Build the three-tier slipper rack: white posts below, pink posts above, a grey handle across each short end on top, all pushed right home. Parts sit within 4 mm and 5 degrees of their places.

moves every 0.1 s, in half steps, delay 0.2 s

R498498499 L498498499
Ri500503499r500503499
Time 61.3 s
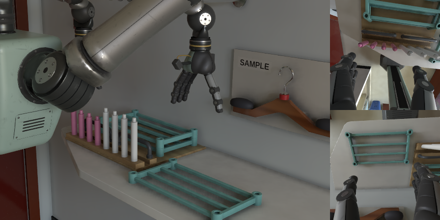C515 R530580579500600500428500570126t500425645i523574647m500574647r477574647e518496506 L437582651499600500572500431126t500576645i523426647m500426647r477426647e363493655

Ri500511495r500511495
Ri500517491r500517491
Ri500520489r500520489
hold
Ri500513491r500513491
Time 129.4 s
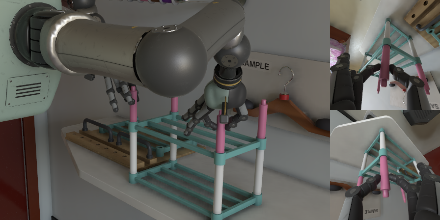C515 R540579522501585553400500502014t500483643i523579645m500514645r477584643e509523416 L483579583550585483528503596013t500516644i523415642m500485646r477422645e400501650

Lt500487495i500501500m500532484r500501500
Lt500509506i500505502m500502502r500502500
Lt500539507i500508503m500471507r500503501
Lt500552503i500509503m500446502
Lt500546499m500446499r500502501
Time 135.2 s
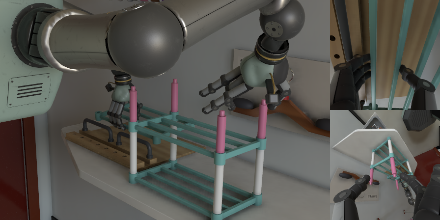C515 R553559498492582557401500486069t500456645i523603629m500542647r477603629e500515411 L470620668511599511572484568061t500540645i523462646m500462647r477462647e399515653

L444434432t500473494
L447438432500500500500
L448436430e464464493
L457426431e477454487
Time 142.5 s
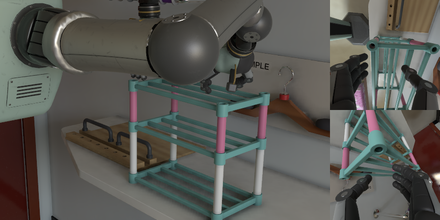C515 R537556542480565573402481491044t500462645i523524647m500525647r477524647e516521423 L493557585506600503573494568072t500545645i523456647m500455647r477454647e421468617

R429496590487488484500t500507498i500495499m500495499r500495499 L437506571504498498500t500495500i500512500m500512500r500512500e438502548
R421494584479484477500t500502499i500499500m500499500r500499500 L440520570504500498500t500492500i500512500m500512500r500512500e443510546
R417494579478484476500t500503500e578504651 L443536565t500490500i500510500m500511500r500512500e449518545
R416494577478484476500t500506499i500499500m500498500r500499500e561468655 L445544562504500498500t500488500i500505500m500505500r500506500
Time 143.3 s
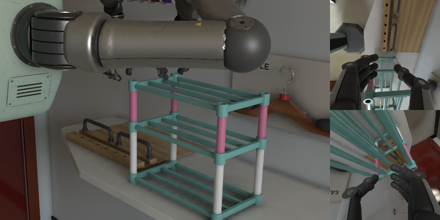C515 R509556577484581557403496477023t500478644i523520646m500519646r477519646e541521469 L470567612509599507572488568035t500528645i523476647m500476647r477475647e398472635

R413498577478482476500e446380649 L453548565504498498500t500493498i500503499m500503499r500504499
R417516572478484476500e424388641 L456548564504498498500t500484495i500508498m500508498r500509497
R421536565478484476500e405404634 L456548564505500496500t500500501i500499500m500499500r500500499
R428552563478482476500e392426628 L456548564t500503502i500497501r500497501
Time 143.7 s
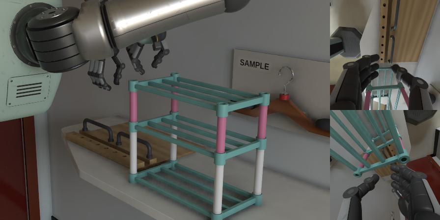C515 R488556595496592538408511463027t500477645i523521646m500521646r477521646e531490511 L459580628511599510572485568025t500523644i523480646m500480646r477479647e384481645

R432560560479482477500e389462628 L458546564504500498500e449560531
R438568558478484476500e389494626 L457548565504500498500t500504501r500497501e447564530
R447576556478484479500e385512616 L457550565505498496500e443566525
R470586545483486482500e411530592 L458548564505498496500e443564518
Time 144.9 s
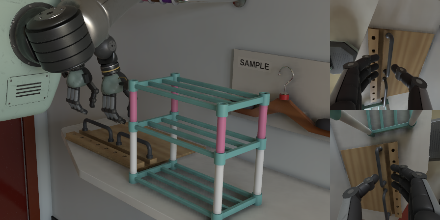C515 R473606624526596506428524434027t500476645i523521646m500522646r477521646e486499562 L433610668517597516571477567028t500524645i523478647m500478646r477478647e352514654

hold
R501498496
hold
L499496497
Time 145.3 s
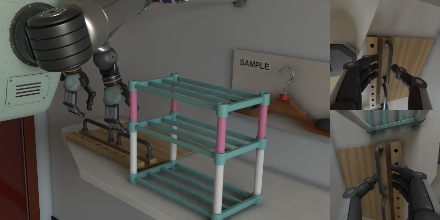C515 R474613625528596505430524433027t500476645i523521646m500522646r477521646e485506565 L430613672518597517570476567028t500524645i523478647m500478646r477478647e350516653

hold
L502496497
R503500495 L503496495
L503496495
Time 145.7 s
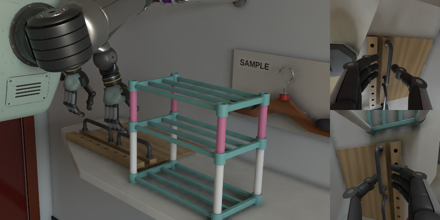C515 R474613625528596505430524433027t500476645i523521646m500522646r477521646e485506565 L430613672518597517570476567028t500524645i523478647m500478646r477478647e350516653

hold
hold
hold
R511504505498500513500t500502500i500498500m500498500r500498500e522518495 L508506505493500507500t500498500i500502500m500502500r500502500
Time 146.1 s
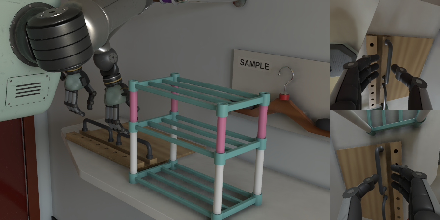C515 R475613625528596505430524433027t500476645i523521646m500522646r477521646e485506565 L431612671518597517570476567028t500524645i523478647m500478646r477478647e350515653

R522510514496498524500t500505499e543536490 L519514515485500516500t500495499
R532514516495498530500t500501500i500499500m500499500r500499500e544540488 L526520519481500521500t500499500i500501500m500501500
R528516516495498530500t500504499i500498500m500498500r500499500 L524522518482500520500t500497499i500502500m500501500r500502500
R520520513496498524500t500509497i500495499m500495499r500495499 L516524513487500516500t500500501i500501500m500501500r500501500
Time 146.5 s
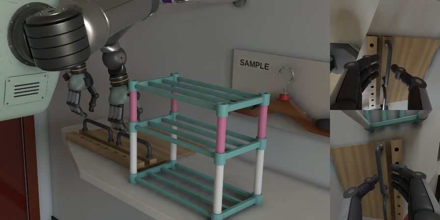C515 R477615627517598503428515432024t500479645i523520646m500520646r477520646e490510563 L433614674510599509572486568024t500522645i523480647m500479646r477479647e357514655

R511526509498498518500t500501500i500499500m500499500r500499500 L506528506492498509500t500499500r500502500
R505530503t500502501i500496500m500496500r500496500 L502530501t500496500i500504500m500505500r500505500
R501530498501500503500t500501502i500496501m500496501r500497501 L501528498499500502500t500495500i500505500
R501520496 L501516496t500495500r500505500
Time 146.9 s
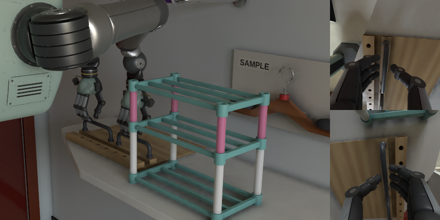C515 R481621630500600500428500431017t500482644i523518646m500518646r477518646e495518563 L436622677501600500572500569022t500520645i523481647m500481646r477482647e373516657

Rt500504500i500495500m500495500r500496500 Lt500495500i500505500m500505500r500505500
Rt500505500i500494500m500494500r500495500 Lt500495500i500505500m500505500r500505500
Rt500501500i500494500m500494500r500495500 Lt500498500i500505500r500505500
Rt500501499i500499499m500499499r500499499 Lt500499500i500501500m500501500r500501500
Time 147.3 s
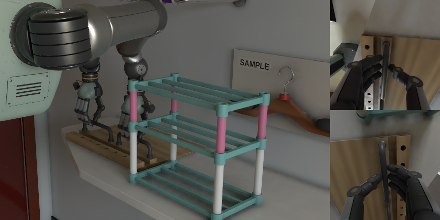C515 R481624630500600500428500431011t500484645i523513647m500513647r477514647e495520563 L436624676500600500572500569012t500516645i523486647m500486647r477487647e374517657

Rt500513494i500494497m500494497r500495497 L498498499t500488495i500505498m500505498r500506498
Rt500525487i500489494m500489494r500490495 Lt500476488i500511495m500510495r500512494
Rt500531482i500485493m500484493r500485494 Lt500469482i500516493m500515493r500517492
R498494496i500485493r500485494 L501494496i500516493m500515493
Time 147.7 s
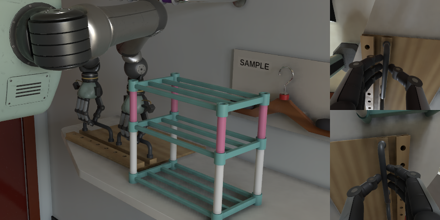C515 R481624630500600500428500431009t500485645i523511646m500512647r477512646e494520563 L436624677500600500572500569009t500514645i523488647m500488646r477488647e374517657

R497476493t500528484m500484493 L501480496m500516493r500517492
R493456488503504499500 L500466493501498498500i500517492
R474444471505514496500i500484493 L495460478502490497500
R454436453509526494500 L492460461503482495500
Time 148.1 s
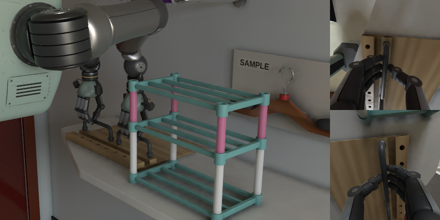C515 R481621630500600500428500431008t500486644i523511646m500512646r477512646e495519562 L436622677500600500572500569008t500513644i523488647m500488646r477488647e374516657

R445430445511532490500 L489460452504476493500
R448424444511534490500e514446478 L487460446504472493500
R460416452509534494500e498430482 L488462445503472492500
R476408460504532498500e491416477 L490462446503472492500
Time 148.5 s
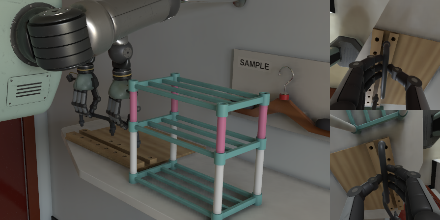C515 R470605620508599508414510449008t500486644i523511646m500512646r477512646e503506556 L434613667504600504559494581008t500513644i523488646m500488646r477488647e364514656

R491398470502530501500e488412471 L496462447504472493500
R505392477499526504500e485410464 L501462448503472495500
R515390481499526504500e485418461 L506460447502472494500
R517386482498526503500e480420458 L514456442501472496500e516474498
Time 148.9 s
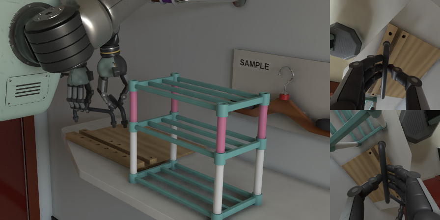C515 R468584613510599508405512470008t500486644i523511646m500512646r477512646e501487549 L433605657509599508540489591008t500513644i523488646m500488646r477488647e358512655

R514388483498526503500e477428459 L524452442498472499500e538454496
R514388483499526504500e471428457 L533446443496472499500e554434490
R520392477499526504500e474434452 L542446444494470501500e561432487
R528400468499526504500e477440447 L546446444496470502500e566442486
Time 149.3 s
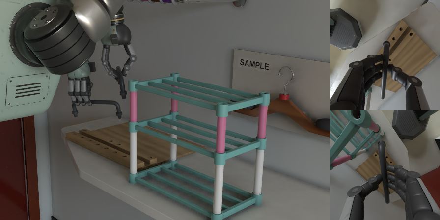C515 R471563611509599506401510487008t500486644i523511646m500512646r477512646e498474541 L437596646509599510523488597008t500513644i523488646m500488646r477488647e362506654

R547434450498528503500e507460442 L548448445496472502500e565440478
R568464432498528503500e536478435 L550446446496472499500e561442476
R580488421499526502500e542484425 L550446449496472499500e557452475
R581496420501526503500e543488420 L551446447494472501500e555448467
